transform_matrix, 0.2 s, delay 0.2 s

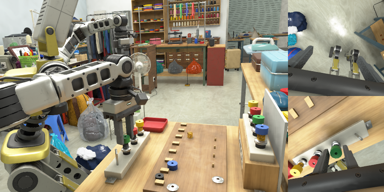R 207 -402 75, 0 0 -100, -84 -54 0, 35. L 404 199 212, 0 0 -100, 0 -100 0, 110. Base. Camera 32 -1014 377, 35 89 -27, 92 -38 -6
right matrix: 0.544 -0.839 0.000 0.207 -0.839 -0.544 0.000 -0.402 0.000 0.000 -1.000 0.075; gripper: 0.035
left matrix: 1.000 0.001 -0.001 0.404 0.001 -1.000 -0.002 0.199 -0.001 0.002 -1.000 0.212; gripper: 0.110
base: 0.000 0.000 0.000

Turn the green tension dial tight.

right matrix: 0.988 -0.156 0.001 0.207 -0.156 -0.988 0.001 -0.402 0.000 -0.001 -1.000 0.075; gripper: 0.000
left matrix: 1.000 0.000 -0.001 0.404 0.000 -1.000 -0.001 0.199 -0.001 0.001 -1.000 0.212
